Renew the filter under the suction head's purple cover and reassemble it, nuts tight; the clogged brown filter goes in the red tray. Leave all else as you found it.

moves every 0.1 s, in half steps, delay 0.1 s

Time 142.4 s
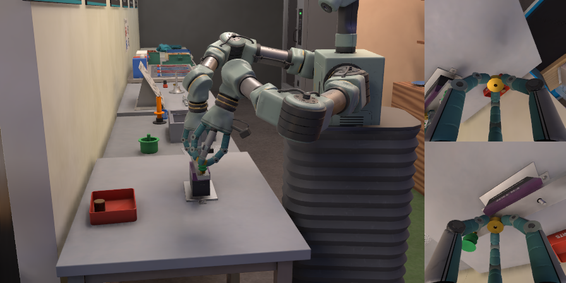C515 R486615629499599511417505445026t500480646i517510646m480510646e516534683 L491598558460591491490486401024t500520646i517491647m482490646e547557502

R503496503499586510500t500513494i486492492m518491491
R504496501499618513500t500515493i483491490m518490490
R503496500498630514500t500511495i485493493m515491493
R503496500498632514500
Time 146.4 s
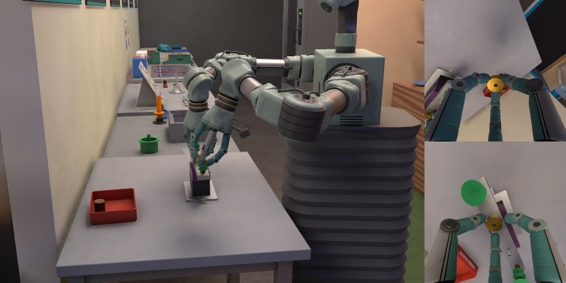C515 R487614629499599511576508435040t500472646i524514647m476514647e514549688 L491598558460591491490486401024t500520646i517491647m482490646e547557502

R501496501501368487500
R503496503499370486500
R503496503502370486500
R503498503502368486500
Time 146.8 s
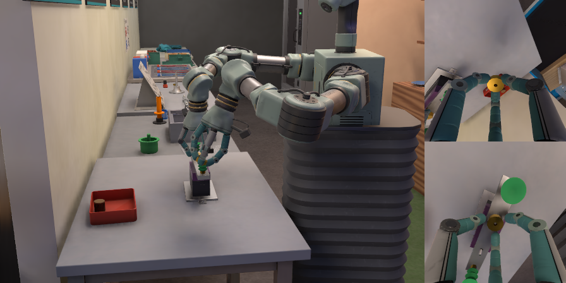C515 R487614629499599510598499520040t500472646i524514647m476514647e514544687 L491598557460591491490486401024t500520646i517491647m482490646e547557502

R501498501501368487500
R503498503499368486500
R502498504501368487500
R503496503502368486500i501500500e503494494
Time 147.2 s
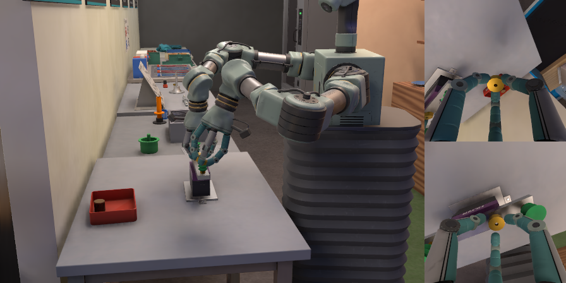C515 R487614629499599511562492578039t500472646i523514647m476514647e515541686 L491598557460591491490486401024t500520646i517491647m482490646e547557502

R501496501501368487500
R504498501502368486500
R503498503502368486500
R504496501502368486500
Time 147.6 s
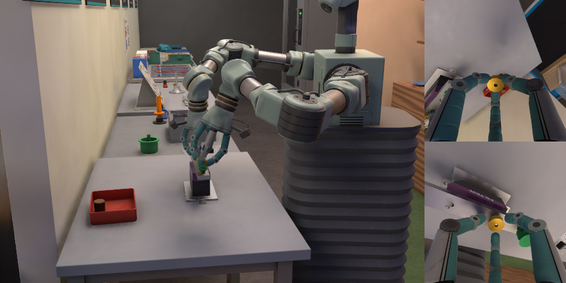C515 R486615629499599510485489598040t500472646i524514647m476514647e515539686 L491598558460591491490486401024t500520646i517491647m482490646e547557502

R503496503501370487500
R503498503499370486500
R502500504501368484500
R502500504502368486500
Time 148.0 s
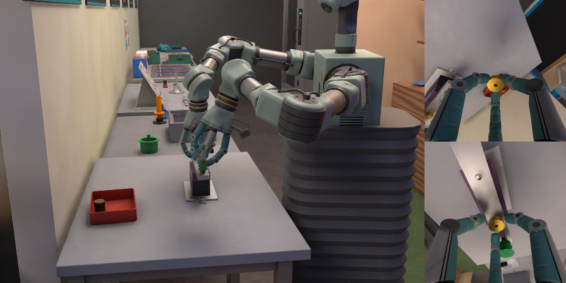C515 R487614629499599510418493557040t500472646i524514647m476514647e516536685 L491598557460591491490486401024t500520646i517491647m482490646e547557502

R499500504501368487500t500503501i496497500m504499500
R502502504501368487500t500504501i495497500m501500500
R502502504501376487500t500504500
R503500503501412490500t500506500i495497500
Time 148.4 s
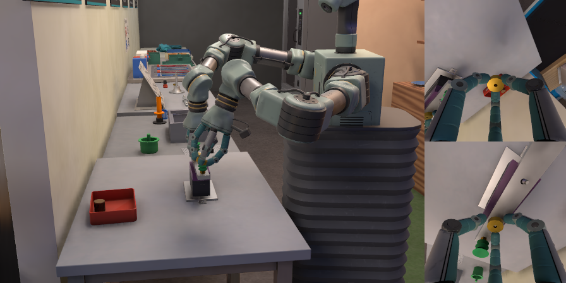C515 R486615629499599510404502471033t500475647i521512647m479512647e516534684 L491598558460591491490486401024t500520646i517491647m482490646e547557502

Rt500506500i495497500
Rt500505500i499499500 Lt501486493i486513491m509509495
Rt500503499i496497498m503498499
Rt500507496i491493495m509495496
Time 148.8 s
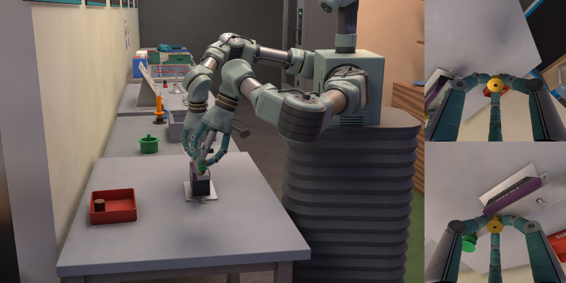C515 R486615629499599510417505445028t500480647i518512647m478513647e516534684 L491598557460591491490486401024t500520646i517491647m482490646e547557502

R503498503500508503500t500511494i485490491m514492493
R503498503500544506500t500512494i484489491m514492493
R503496503499586510500
R503496503498618511500m512492495
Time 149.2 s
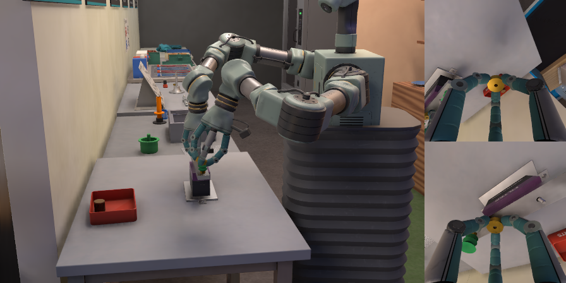C515 R486616629499599511413504451024t500481646i517511646m482511645e516534684 L491598557460591491490486401024t500520646i517491646m482491646e547557502

R503496503498630514500e496518504
R503496503498632514500m511491494
R503496503499632516500
R503496503498632514500
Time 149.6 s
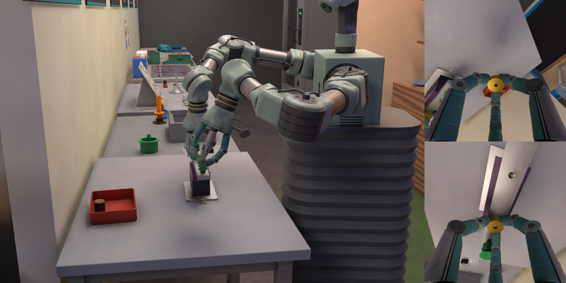C515 R486616629499599510406496533024t500481646i517510647m482512646e516537685 L491598558460591491490486401024t500520646i517491646m482491646e547557502

R506496503498632514500t500512495i483490490m511489493
R504496504498632514500t500511496i483490491m510490494
R506496503501632514500
R504496501501632514500t500512494i481489489m512489492
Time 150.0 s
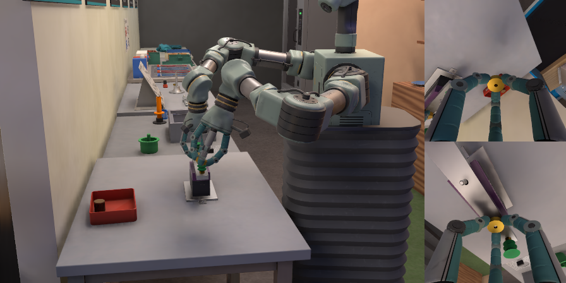C515 R486616629499599510459491591024t500481646i518510647m483512645e515538686 L491598557460591491490486401024t500520646i517491646m482491646e547557502

R506498503499632516500t500514493i478488487m514487491
R506498503499632516500t500516492i477487485m516486490e496526502
R506496503498632514500m515486491
R506496503499632513500
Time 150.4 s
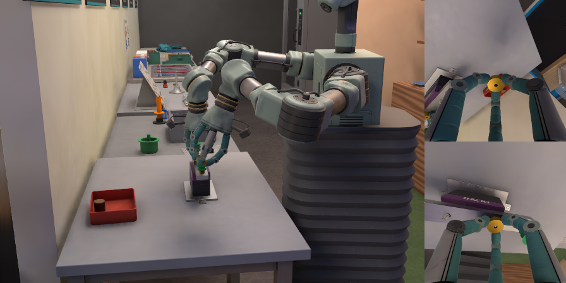C515 R486616629499599510538491592023t500481646i518510647m484512645e515542687 L491598558460591491490486401024t500520646i517491646m482491646e547557502

R504496501499632513500
R504496501501632514500 Lt501485493m510507495
R506496500501632514500
R506496500499632516500
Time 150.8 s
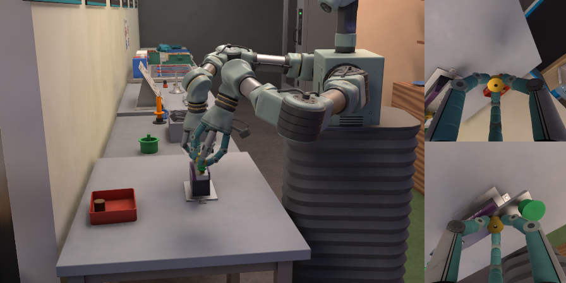C515 R486616629499599510593497536023t500481646i517510647m484511645e514545688 L491598558460591491490486401024t500520646i517491646m482490646e547557502

R504496501499632516500
R504496501501632514500t501517492i477487486m513487492
R504496501499632513500
R504496501499632513500t501512495i484491491m506491496
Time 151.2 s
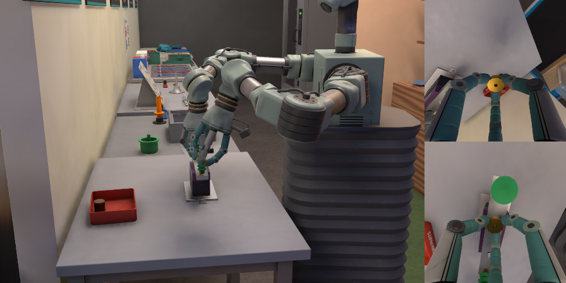C515 R486616629499599510590505457023t500480646i517509646m483510644e514549688 L491598558460591491490486401024t500520646i517491646m482490646e548557502

R503496503498632514500t501512494e499532501
R501498501501632514500t501513494
R501498501501632514500t501516493i484489490m511491495
R501496501501632514500t501514494i486490492m509492496
